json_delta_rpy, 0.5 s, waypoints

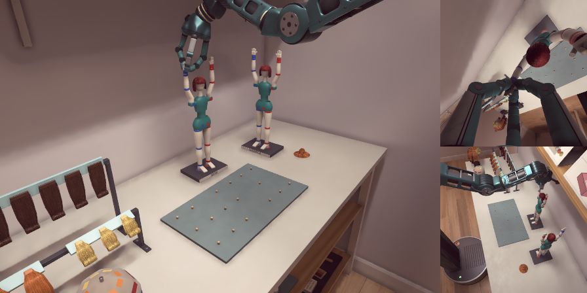R 728 23 405, 14 30 -94, -96 -18 -20, 5, tips 0 -13 151, 8 5 151, -8 5 151. Base. Camera -10 674 596, 61 -66 -44, -74 -67 -2

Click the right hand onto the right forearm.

{"arm": {"position": {"x": -0.2, "y": -1.2, "z": 4.5}, "rotation": {"roll": -0.4, "pitch": 0.7, "yaw": 0.0}, "grip": 0.00, "thumb": {"thumb_x": -1.0, "thumb_y": 17.9, "thumb_z": -10.0}, "index": {"index_x": -4.7, "index_y": -11.8, "index_z": -4.6}, "middle": {"middle_x": 13.0, "middle_y": -16.0, "middle_z": -11.5}}}
